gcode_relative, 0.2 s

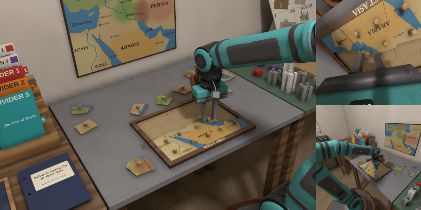R 367 178 40, 0 0 -100, -19 98 0, 28. Camera -534 419 702, 83 -6 -55, -11 -99 -6

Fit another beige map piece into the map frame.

G91 G1 X13.1 Y24.4 Z7.5
